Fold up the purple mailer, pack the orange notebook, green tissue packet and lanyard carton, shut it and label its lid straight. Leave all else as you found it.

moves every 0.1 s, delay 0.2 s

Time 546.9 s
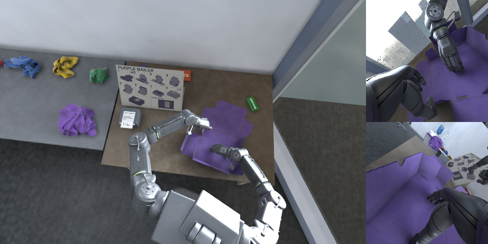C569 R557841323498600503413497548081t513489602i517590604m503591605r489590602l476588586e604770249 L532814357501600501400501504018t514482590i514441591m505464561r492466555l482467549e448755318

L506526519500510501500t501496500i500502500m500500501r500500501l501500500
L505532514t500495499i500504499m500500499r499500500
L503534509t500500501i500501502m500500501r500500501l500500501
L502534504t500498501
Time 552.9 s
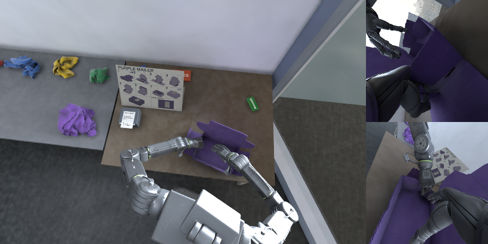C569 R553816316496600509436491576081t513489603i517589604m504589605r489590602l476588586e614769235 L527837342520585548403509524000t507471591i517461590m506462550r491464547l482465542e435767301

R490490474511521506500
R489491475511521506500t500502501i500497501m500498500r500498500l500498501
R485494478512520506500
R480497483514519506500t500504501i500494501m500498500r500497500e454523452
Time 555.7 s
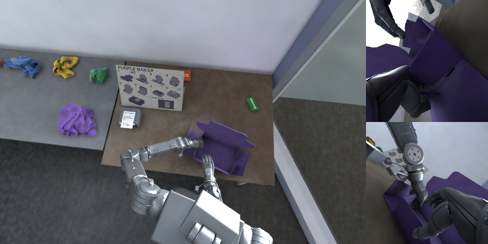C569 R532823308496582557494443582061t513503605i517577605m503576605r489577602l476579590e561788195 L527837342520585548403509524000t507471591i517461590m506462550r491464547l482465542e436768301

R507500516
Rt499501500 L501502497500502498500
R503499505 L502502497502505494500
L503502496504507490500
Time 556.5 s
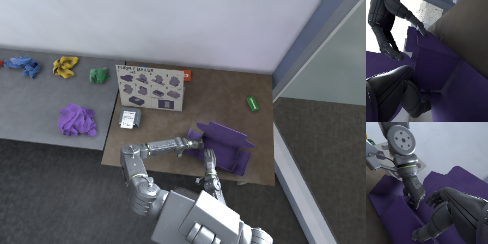C569 R535823317498582557497443582064t513500604i517577605m503576605r489577602l476579590e560790202 L528837341531581550406517531000t507472591i517462589m506461551r491464547l482465542e437762307

L498504501507513483500
R501499497t499503500 L499504500505511486500
R501498492t499503500 Lt507481488
R503495482
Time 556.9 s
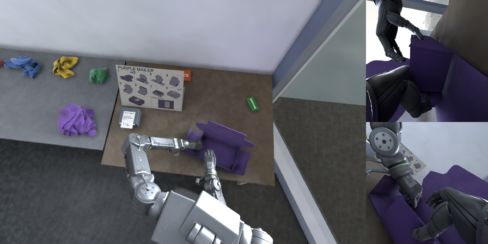C569 R535823317498582557497443582062t513502604i517577605m503576605r489577602l476579590e560790202 L528836341548570552414528542000t509472592i517462589m505461552r491464547l482465542e442754316

R507491472 L502504500502502496500
R519488465t499500500
R534487462t500498500e536488463
R549486464e548484464
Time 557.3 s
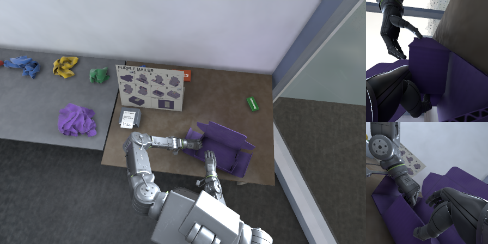C569 R536822312498582557497443582060t512504604i517577605m503576605r489577602l476579590e561789198 L528836341554567550417531547000t509472592i517461590m505461552r491464547l482465542e444753318

R559487465t501498500e555480465
R563486466e555475466
R564486467e552471466
R565487468500502500500e543469466
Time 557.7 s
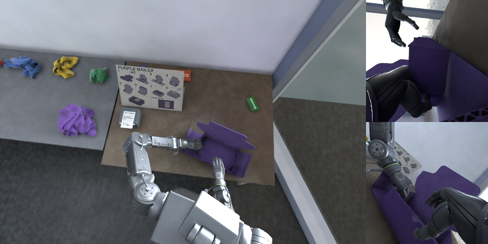C569 R548818301498582557497443582061t512503604i517577605m503576605r489577602l476579590e573785186 L528836341554567551417531547000t509472592i517461590m505461552r491464547l482465542e444753318

R566489469500504500500e532468466
R567493472501508500500e514473467
R568497475501512500500e497480470
R567503481501516499500e485489478
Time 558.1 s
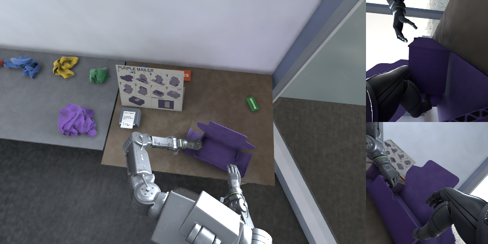C569 R568814290499582557499443582062t513502604i517577605m503576605r489577602l476579590e588775176 L528836341554567551417531547000t509472592i517461590m505461552r491464547l482465542e444753318

R565507487501518499500e480498487
R556513504501515499500
R545519523501511499500
R534524543500507500500
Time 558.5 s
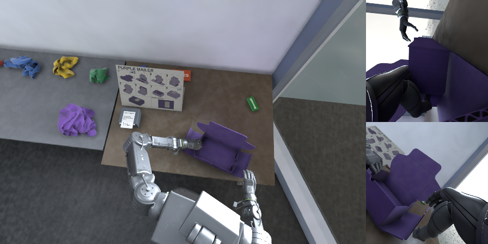C569 R586813284505581558508442581062t513502604i517577605m503576605r489577602l476579590e587770168 L528836341554567551417531547000t509472592i517461590m505461552r491464547l482465542e444753318

R525526555
R517520547
R509512530
hold
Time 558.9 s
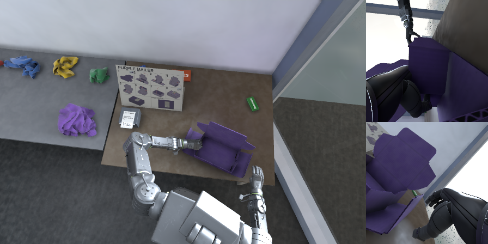C569 R601820293512581558517441579062t513502604i517577605m503576605r489577602l476579590e588777178 L528836341554567551417531547000t509472592i517461590m505461552r491464547l482465542e444753318

hold
hold
hold
hold
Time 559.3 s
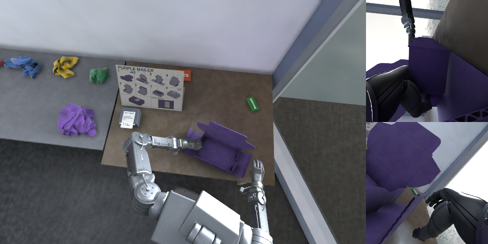C569 R603823300512581557518441579062t513502604i517577605m503576605r489577602l476579590e590780185 L528836341554567551417531547000t509472592i517461590m505461552r491464547l482465542e444753318

hold
R500501501
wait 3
R496511499500501500500
R492520498500502500500
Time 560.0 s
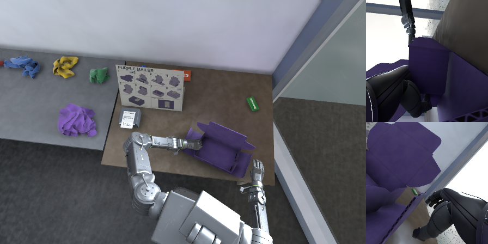C569 R603823300512581557518442579062t513502604i517577605m503576605r489577602l476579590e590780186 L528836341554567551417531547000t509472592i517461590m505461552r491464547l482465542e444753318

R487522499500503500500
R484515501
R480504504501501499500
R478495507501499499500
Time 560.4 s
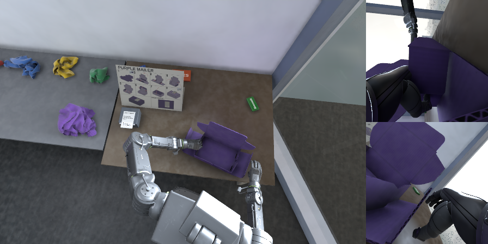C569 R601828300513581557519441579062t513502604i517577605m503576605r489577602l476579590e584783187 L528836341554567551417531547000t509472592i517461590m505461552r491464547l482465542e444753318

R476489509502496499500i501499500
R475486510503493500500
R474486511503489500500
R473488512502485500500
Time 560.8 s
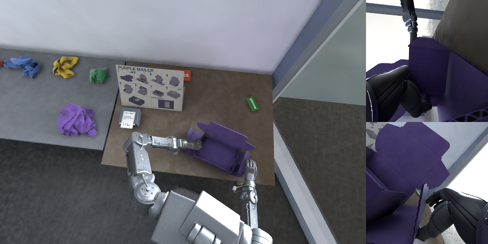C569 R595827302514580558518440578062t513502604i517577605m503576605r489577602l476579590e578784188 L528836341554567551417531547000t509472592i517461590m505461552r491464547l482465542e444753318

R473490512501482500500
R474493512500479500500
R476497510499477500500
R480499508497475500500
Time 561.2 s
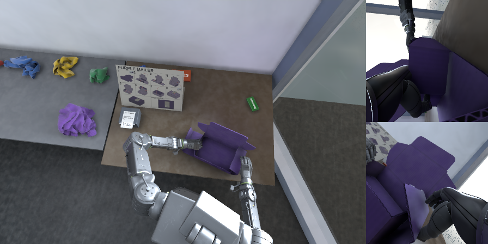C569 R586823306504579561505438579062t512502604i518576605m503576605r489577602l476579590e584783189 L528836341554567551417531547000t509472592i517461590m505461552r491464547l482465542e444753318

R486501505496474500500
R491501502495473499500t503501501
R494502500494474499500
R496501500493474498500t504502501
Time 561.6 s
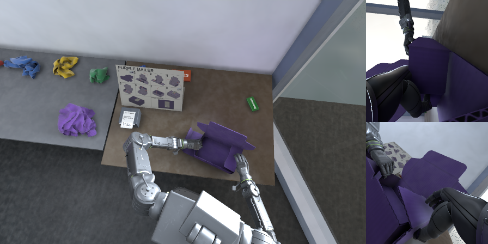C569 R579822308491580560487440579062t511501604i518576605m503576605r489577602l476579590e602778196 L528836341554567551417531547000t509472592i517461590m506461552r491464547l482465542e444753318

R496502501492475497500
R497502502491475495500t504502500
R498503503490476494500t504503500
R498503504489477493500t502500500r500498500l500498501
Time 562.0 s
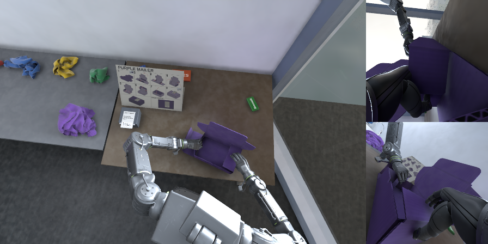C569 R576823309476584548461446575063t511501605i518576605m503576605r489577602l476578590e619767207 L528836341554567551417531547000t509472592i517461590m506461552r491464547l482465542e444753318

R499504505488478491500t501507501i500496500m500498500r500494500l500494501
R500504506487479489500e514459558
R501505507486480487500t499508500i500496500m500497500r500495500
R501506508486482485500l500498500
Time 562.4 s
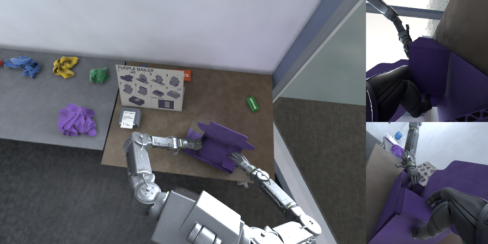C569 R575824309473591532440458568060t514502605i518574605m503576605r489573602l477574592e628755223 L528836341554567551417531547000t509472592i517461590m506461552r491464547l482465542e444753318

R502506509487483484500t499506500i500497500m500497500r500497500
R503506509488485484500t500506500i500496500m500496500r500497500l500497500
R503505510489487484500t500506500i500496500m500496500r500496500l500496500
R504505509490488485500i500496500m500496500
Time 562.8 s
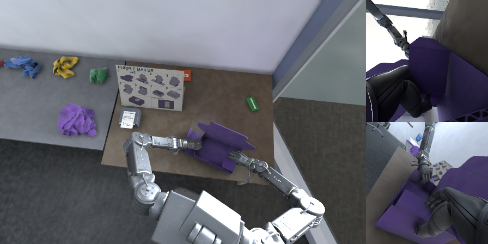C569 R576826311482597514423477559051t513508605i518571605m503573605r489569602l477571592e630743241 L528836341554567551417531547000t509472592i517461590m505461552r491464547l482465542e444753318

R504504507492491488500t500506499i500496500m500496500r500496500l500496500
R504504504495494492500t499506499i500496500m500495500r500496500l500496500
R504503502497497495500t499506499i500496499m500495499r500496500l500496500
R504503501t499506499i500495499m500495499r500496500l500496500
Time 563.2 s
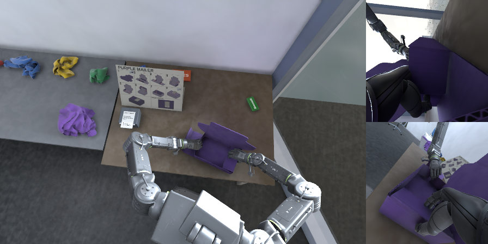C569 R578828313495600503414494551042t513513605i518566605m504569605r489565602l476566592e626734255 L528836341554567551417531547000t509472592i517461590m505461552r491464547l482465542e444753317

R504504500499499497500i500495500m500496500r500496500l500496500
R503504500499499498500t500506499m500496500r500496500
Rt500507499i499496500m500496500r500496500l501497500
Rt500505500r500499500
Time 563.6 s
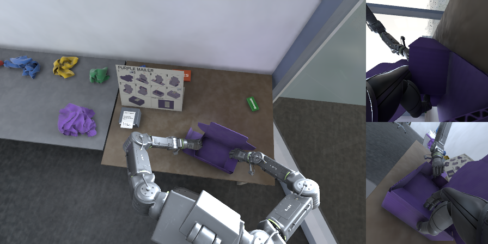C569 R580829313498600501413498550034t513516604i518562605m504564605r489561602l476562592e625732258 L528836341554567551417531547000t509472592i517461590m505461552r491464547l482465542e444753318

R501501500m500496500r500498499l500498500
Rt500505500i500496500l500498500
Rm500495499l500498500
Rt500506499i500496499l500498500
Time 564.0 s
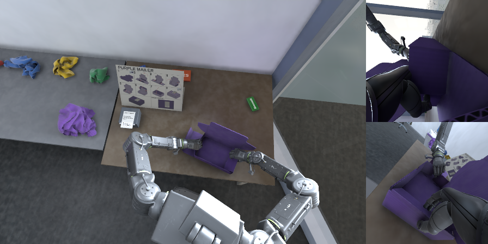C569 R580829313499600500413500549030t513518604i517560605m504562605r489559602l477558592e625732259 L528836341554567551417531547000t509472592i517461590m505461552r491464547l482465542e444753317

Ri500496499l500498500
Rt500507499i500495499m500495499l500498500
Rt499506499r500501501
Rt499504500i500497500
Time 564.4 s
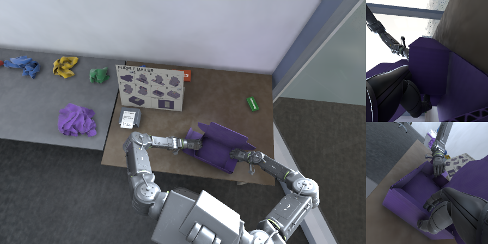C569 R580829313500600500413500549027t513520604i517558605m504560605r489558601l477556592e625732259 L528836341554567551417531547000t509472592i517461590m505461552r491464547l482465542e444753318

Rm500498500
R501503500504500498500t499501500i500499500m500499500r500499500
R502506500509499495500t500503500
R504509500514499493500t500507498i500497499m500498499r500498500
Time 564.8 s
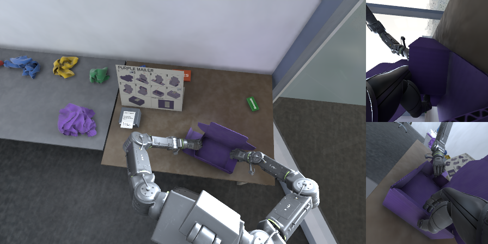C569 R580829313500600500413500549025t513520605i518557605m504558605r489559602l477555592e625732259 L528836341554567551418531547000t509472592i517461590m505461552r491464547l482465542e444753318

R505511500517499491500t501510497i500495499m500497499
R505512500518499491500t501511497i500493498m500496499r500498499
R505512500518499491500t500511497i500491498m500495499r500497499l500499500
R504511500516499492500i499490498m500495499l500498500
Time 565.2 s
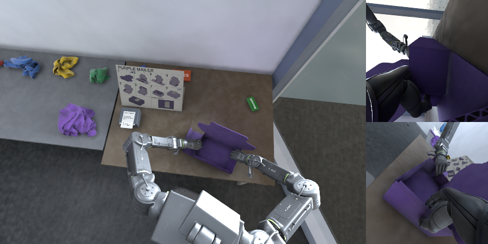C569 R581831314507599514412499548019t513525603i518557605m504557604r489557602l477555592e625732258 L528836341554567551417531547000t509472592i517461590m505461552r491464547l482465542e444753317

R504511501515500492500t500511497i499489497m500495499r500499500 Lt508481488
R504510501513500493500t501511497i499489497m500495499r500499500
R504509502513500493500t501512497i499489497
R504508502512500494500t501513496i499489497r500499500e500514493
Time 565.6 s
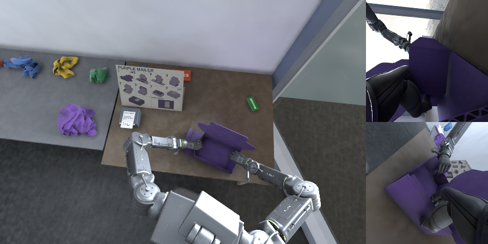C569 R582833314515594531412498547015t513527603i518555605m504555604r489555601l477553592e626733256 L528836341554567551418531547000t509472592i517461590m505461552r491464547l482465542e444753318

R503508502512500494500t501513496i500488497m500496499r500499500e502518487
R503508502512500494500t502514495m500495499r500499500e502520485
R503508503512500494500t502517494i500487496m500494498r500498500l500498500e501520486
R503508503509500495500t502518493i499486495e500516489 L501505500
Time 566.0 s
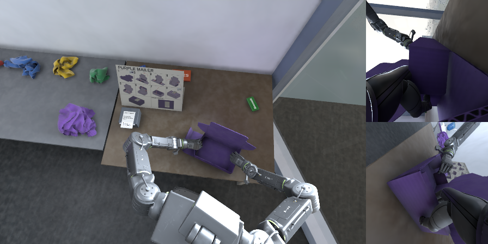C569 R582834314520588543412498547013t513528603i518554604m504553604r489554601l477553592e626736255 L528836341554567551417531547000t509472592i517461590m505461552r491464547l482465542e444753318

Rt502519493m500494498r500498500l500498500
R502505502503501498500t503520492i499486495r500498500
hold
Rt504522491i499485495m500493498r500497499l500499500
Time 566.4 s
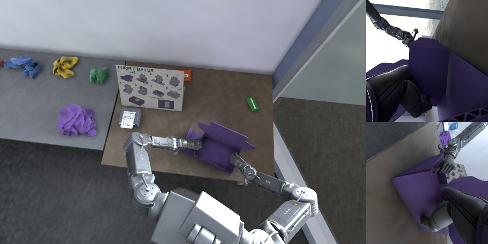C569 R583835315524583551411498546010t512529602i518552604m504552603r489552602l477551592e626740251 L528836341554567551417531547000t509471592i517461590m505461552r491464547l482465542e444753318

R502504503t504523490
Rt505524489i499484494m500492498r501496499l500499500
Rt505525488i500484494
hold
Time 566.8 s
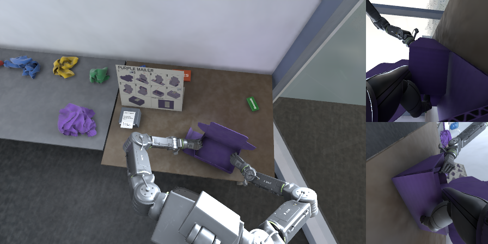C569 R583835315525582552412498547008t512530603i517551604m503551604r489551601l477550592e626741251 L528836341554567551417531547000t509471592i517461590m505461552r491464547l482465542e444753318

Rt505527487i499483494m501492497r500496499
hold
hold
R502508503t505524489i499486494m500494497 L501502500t508482489i502509492
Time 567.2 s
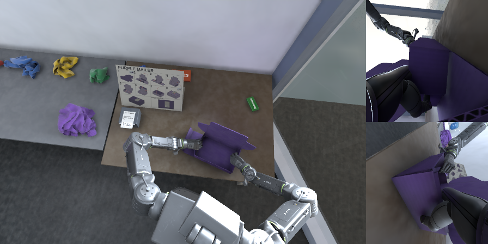C569 R583835315525582552412498547007t512530603i519550604m503550604r490550602l477550592e626741251 L528836341554567551417531547000t509471592i517461590m505461552r491464547l482465542e444753318

R502511503t505519493i500489496m500495498e497512495 L501500500t508485491i502507494
R502514502t505515495i500491497m500496499e497516492 L501499500t507486492i501506495
R501516501499499500500t505512496i501493498m500498500r500498499e496518491 Lt507488492i501506495
R501517500t504511497i500494498e495518493 Lt506488493i501505496
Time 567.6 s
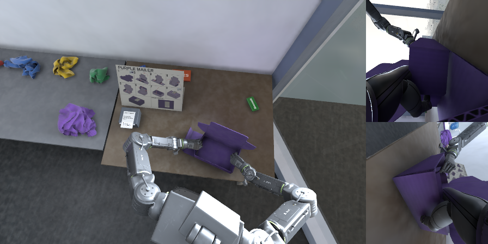C569 R583836315525582552412498547007t511530603i517549604m504550603r490550602l477550592e626742251 L528836341554567551418531547000t509471592i517461590m506462552r491464547l482465542e444753317

R501517499t502512495i500495498m500499499r500499500 Lt506489494
Rt502511496i500496499 Li501505496
Ri500498499 Lt505491495
Rt503510497m500501501
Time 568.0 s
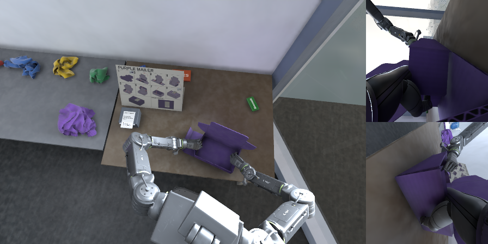C569 R583838315525583550412498547007t511528603i517547604m503549604r489549601l477550592e626744250 L528836341556566551418532548000t510471591i517460591m506462552r491464547l482465542e444753317

Ri500499499
hold
Rt504511497i500497500m500498500l500498500 Lt504492496
hold
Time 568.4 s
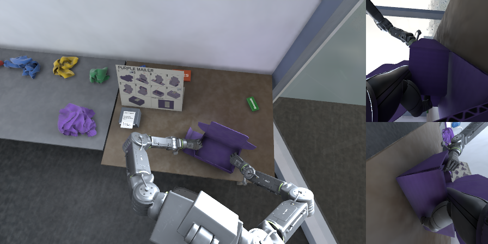C569 R583839315526584548412500548007t510529603i517547603m503549604r489548601l477550592e625744251 L528835341556565551419533548000t510470591i516459591m506462552r491464547l482465542e444753317

Rm500499500
hold
hold
L502501501500500500500
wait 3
L502501501500500500500
hold
Lt504493497i502506495
hold
Rt502507498i500498499 Lt502495498i501505496
Rt501502500i500499500 Lt501499499i501501499
Rt500499500i500501500m500501500r500501500l500501500 Lt500501500i500499500
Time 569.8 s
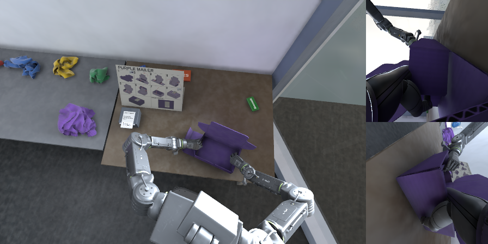C569 R583839315526584548412501548006t510529603i517547604m503548604r489549601l476548592e625743251 L527835341556565551418533548000t510471591i516459591m506462552r491464547l482465542e444753317

Rt500499500i500502500m500502500r500502500l500502500 Lt500502500i499498501
Rt500499500i500502500m500503500r500503500l500503500 Lt500502500i499498501
Rt500498500i500503500m500503500r500503500l500503500 Lt500503500i499497501
Rt501497499i500504500m500504500r500504500l500504500 Lt501506500i499492500m500500502r500500501l500500501
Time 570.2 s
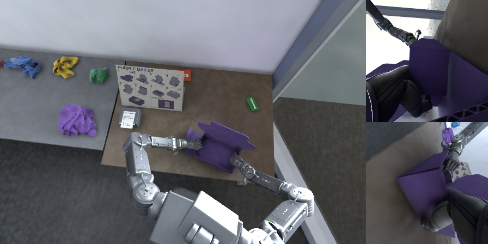C569 R583839315526584547412500547009t510527604i517548604m503549604r489549601l477549592e625744251 L527835341556566551418533548000t510472591i517458591m506462552r491464547l482465542e444753317

Lt503504500i499490500m500501505r500502503l500501503
Rt501498500i500504500m500503500r500504500l500504500 Lt503501500m500503507r500503504l501503504
Rt501499501i500504501m500502501l500506500 Lt503498499m500501509r500500504l500501503
R503508500504499500500t501496501i500507501m500505501r500505501l500508500 L503499500499499502500t502500499i499497500r500500503l501502503
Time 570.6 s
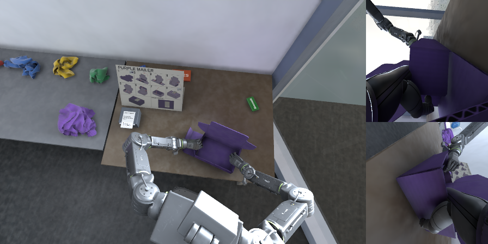C569 R583839315525584548412500547016t510524603i517552604m503553604r489554601l477553592e625744251 L527835341556565551418533548007t511477591i515451591m506463554r491464548l481465544e444753317

R503500500499499502500t502495501m500505501r500505501 L503493499497497506500t501501500m499499506
R503490501495498505500t501496501 L503485498493494512500t500503500i499496500m499498506r500500502l501501502
R502481502491498507500t501494501i500506500m500506500r500506500l500505500 L504479497491491517500t500503500m499499504
R500472502488499508500t500497500i500503500m500503500r500503500l500503500 L505475493489491519500t500503500i500497500m500499500r500500502
